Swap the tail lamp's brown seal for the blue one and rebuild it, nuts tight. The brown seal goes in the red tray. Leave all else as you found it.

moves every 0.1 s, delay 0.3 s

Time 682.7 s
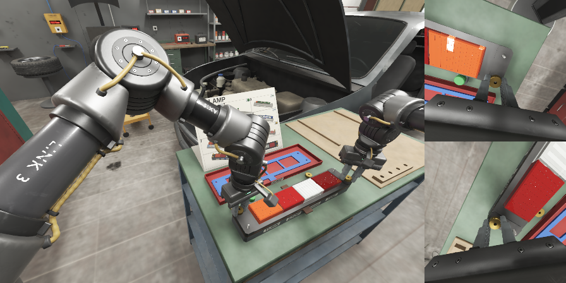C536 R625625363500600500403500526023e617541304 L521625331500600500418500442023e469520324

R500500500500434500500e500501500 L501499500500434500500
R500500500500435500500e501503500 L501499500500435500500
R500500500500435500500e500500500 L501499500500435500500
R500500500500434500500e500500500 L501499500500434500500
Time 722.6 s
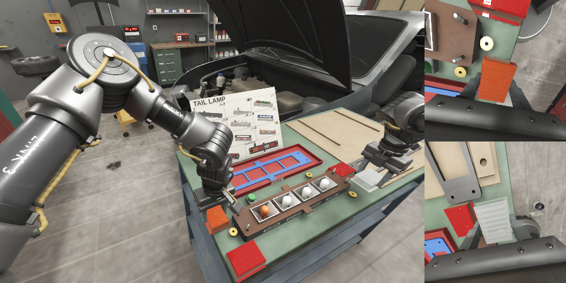C536 R644626362500600499542500409059e615546305 L502634332500600500409500458058e455522328

hold
R500500500
hold
R500500500500500500516 L500500500500500500516
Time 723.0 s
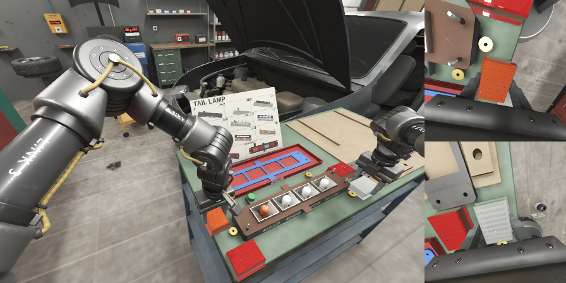C536 R644635363500600500542500409059e615552307 L502635332500600500409500458058e455524329

R500500500
hold
hold
R500498500 L500499500
R500490500 L500491500
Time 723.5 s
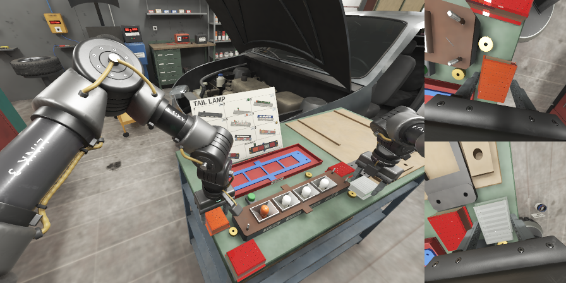C536 R644635363500600500542500409071e615552307 L502635332500600500409500458074e455523329

R499479500 L500481500
R495464501 L500467499
R488456501 L501458498500496500500
R470462506 L508458496500480500500
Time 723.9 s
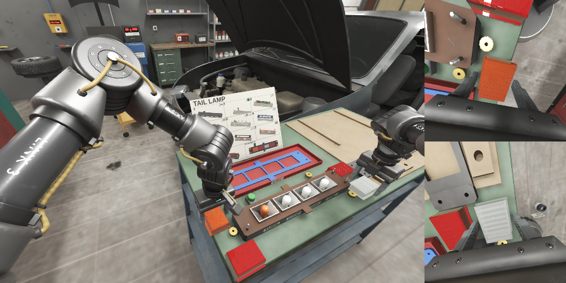C536 R644633362500600500542500409075e615551306 L502633332500600500409500458074e455523329

R451476509 L515466493500462500500
R439491513 L522481491499449500500
R435497515 L525492491499443500500e517504499
R434500516 L526500490499441500500
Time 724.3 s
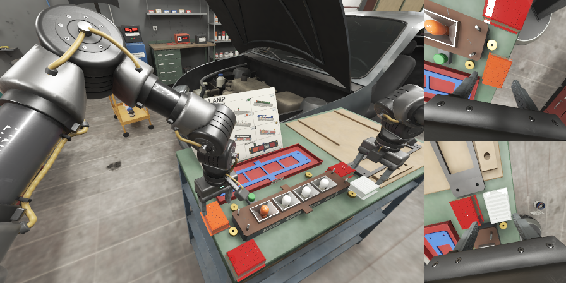C536 R637619364500600500542500409075e614541306 L504619332500600501416501445074e452513326

R434500515 L526501489500442500500
R434500514 L525500489500443500500
R433500514e465498514 L523500490501447500500
R434500514500501501500e460496514 L517502493500460500500
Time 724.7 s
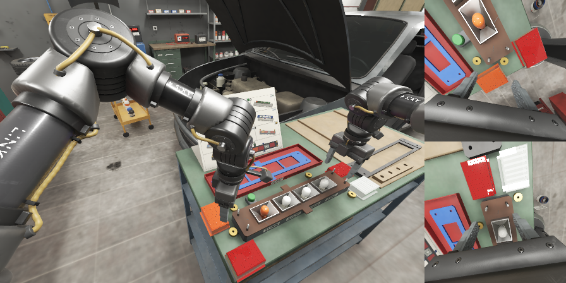C536 R613618370501600500542500409075e608537308 L513616328500600499474500403074e457514324

R435500514 L510505495500475500500
R435499514
R433499515 L501502499500496500500
R433500514
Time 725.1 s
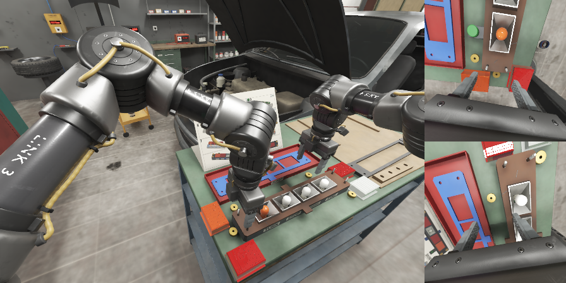C536 R588618375500600500541500409075e595536314 L521616324500600500535500406074e464519325

R436502514e435509507
R444509512e440515504
R456517510
R474521506
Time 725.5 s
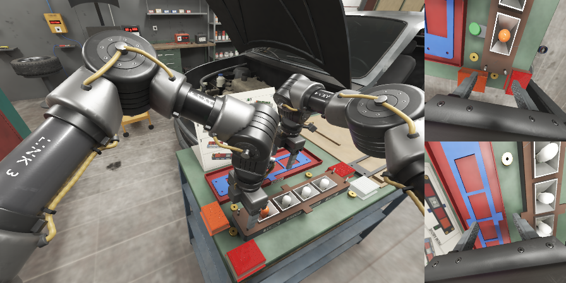C536 R564617381500600500541500409075e575538319 L522617324500600500541500409074e465521325

R490519503
R499511501
hold
hold
